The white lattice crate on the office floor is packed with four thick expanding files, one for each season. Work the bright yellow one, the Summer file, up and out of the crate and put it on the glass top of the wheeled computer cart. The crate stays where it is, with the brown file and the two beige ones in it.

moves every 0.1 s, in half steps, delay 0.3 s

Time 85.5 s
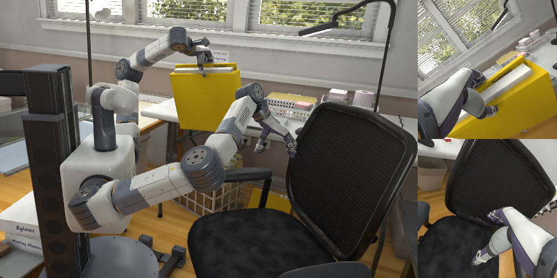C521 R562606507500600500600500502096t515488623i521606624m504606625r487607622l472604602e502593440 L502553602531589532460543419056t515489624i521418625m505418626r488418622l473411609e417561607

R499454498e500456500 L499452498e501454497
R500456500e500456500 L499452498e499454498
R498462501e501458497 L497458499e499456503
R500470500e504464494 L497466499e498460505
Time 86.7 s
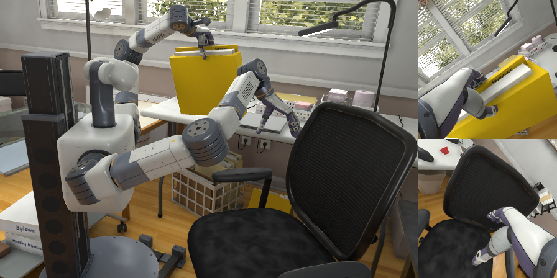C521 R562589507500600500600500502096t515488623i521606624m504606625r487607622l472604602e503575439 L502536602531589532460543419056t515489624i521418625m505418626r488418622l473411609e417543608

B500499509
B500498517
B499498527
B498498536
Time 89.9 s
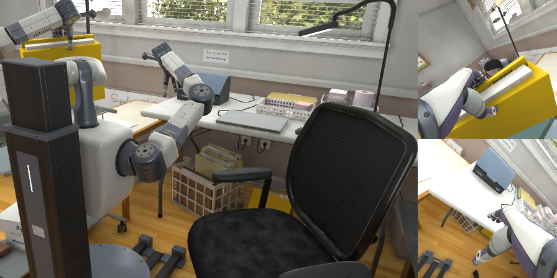C521 R460589631500600500540500592096t515488623i521606624m504606625r487607622l472604602e497575548 L349536615483589541557543430056t515489624i522418626m504418626r488418622l473411609e308543540

hold
L490502502498500501500
L478506505494498501500
L459514511489498500500
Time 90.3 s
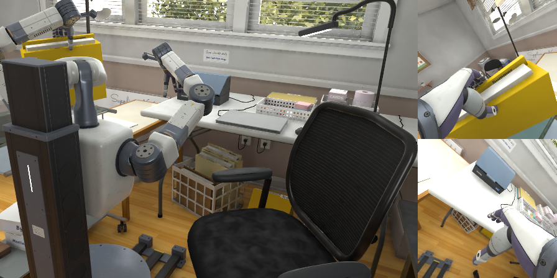C521 R461589631500600500540500592096t515488623i521606624m504606625r487607622l472604602e498575548 L349536615483589541557543430056t516489625i522418626m504418626r488418622l473411609e308543540

L446520517487496499500
L436524519484496498500
L436524519484496498500
L436524519485496500500
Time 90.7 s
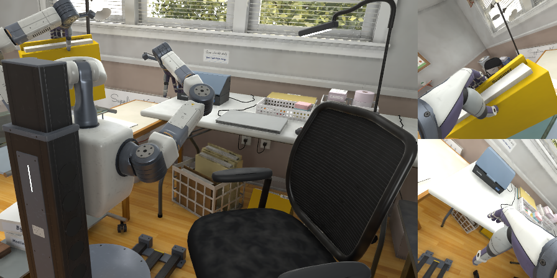C521 R461589631500600500540500592096t515488623i521606624m504606625r487607622l472604602e498575548 L346538616483591538558540429056t516489625i522418626m504418626r488418622l473411609e307544541

L440524517485496500500
L450522515487496499500
L464520511489498500500t499478497i499510499
L481518506
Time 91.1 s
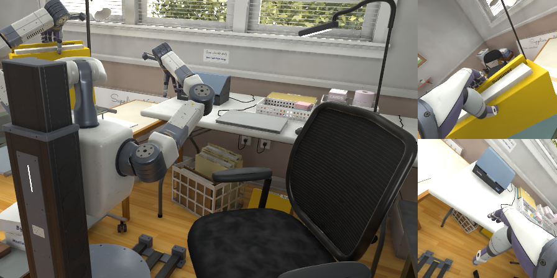C521 R461589631500600500540500592096t515488623i521606624m504606625r487607622l472604602e498575548 L333543620484595527560531426056t516489625i522418626m504418626r488418622l473411609e301549543

L494516501e491506495
L499516498e495502489
L501516497e498498486
L502516499e496502491
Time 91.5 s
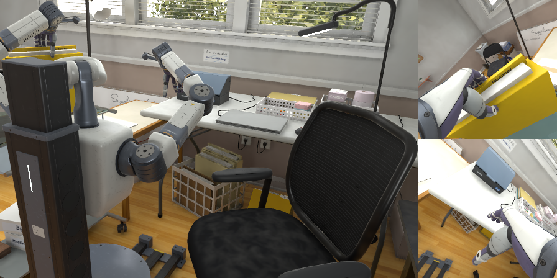C521 R461589631500600500540500592096t515488623i521606624m504606625r487607622l472604602e498575548 L325548622484597520561526425055t516488625i521418626m504418626r488418622l473411609e298552545

L499518503e495504498
Le494506502
hold
L499514503
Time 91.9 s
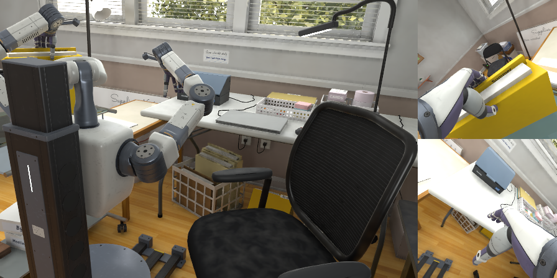C521 R461589630500600500540500592096t515488623i521606624m504606625r487607622l472604602e498575548 L326549621483596521561527425055t515487624i521417626m504418626r488417622l473411609e298552543

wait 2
L497508503497500499500t500490499i500506500m500504499r500502500
L497500503t500501500i500501500m500501500r500500501
L494498507t500502500i500498500m500498500r500498500l500498499
L492500508t500504500i500496500m500496500r500496500l500496499
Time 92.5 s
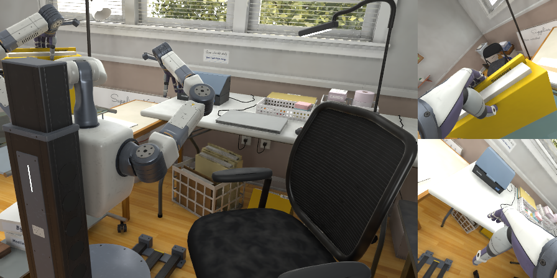C521 R461589631500600500540500592096t515488623i521606624m504606625r487607622l472604602e498575548 L326550621484596521561526425055t515487624i521417626m504417626r488417622l473411609e298552543

L492500508t500510500i500489500m500489500r500490499l500492497
L494498507t500523498i500477497m500478499r500479500l499487494
L497492503i500478496r500484500l499491496
L498484501i500487497m500488499l499493496
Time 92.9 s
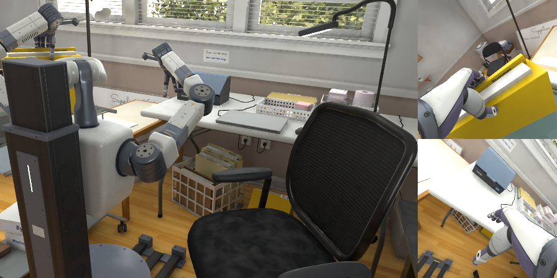C521 R461589631500600500540500592096t515488623i521606624m504606625r487607622l472604602e498575548 L325550622484597519561525425060t515490624i521414626m504415626r487415622l473410609e298552543

L500474500t500504500i500499500m500497500r500496499l499495497
L500466500
L500460500i500503501r500497500
L502456499i500502501
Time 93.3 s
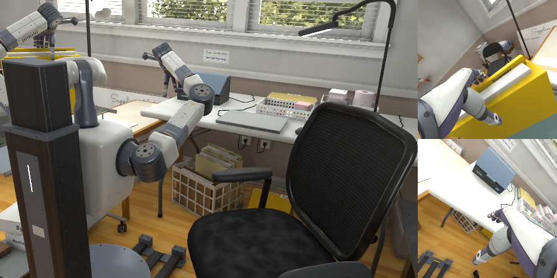C521 R461589631500600500540500592096t515488623i521606624m504606625r487607622l472604602e498575548 L324548623484597520561525425096t515511623i521391622m504394625r487397622l473399604e298552543

L503446497
L505438496
L506428493
L508426492
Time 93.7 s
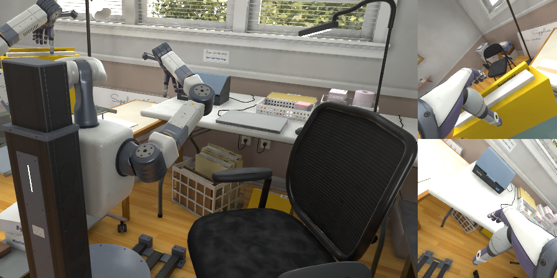C521 R461589631500600500540500592096t515488623i521606624m504606625r487607622l472604602e498575548 L324541623484597519561525425096t515512623i521394624m504394625r487393622l473399604e302548543

L508438492
L505456496
L501476497
hold
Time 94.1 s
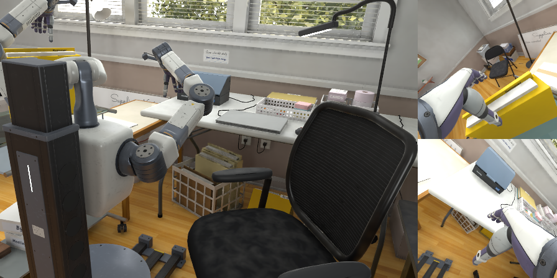C521 R461589631500600500540500592096t515488623i521606624m504606625r487607622l472604602e498575548 L325528622484597519561525425096t515512623i521394624m504394625r487393622l473399604e311542543

hold
hold
hold
hold
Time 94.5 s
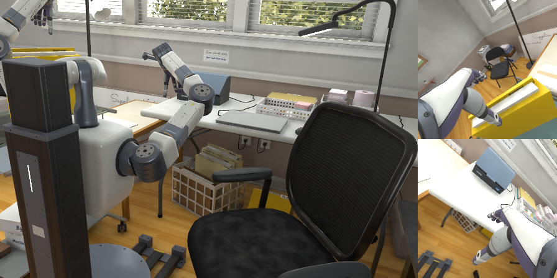C521 R461589631500600500540500592096t515488623i521606624m504606625r487607622l472604602e498575548 L326522621484597519561525425096t515512623i521394624m504394625r487393622l473399604e315539544

hold
hold
hold
hold
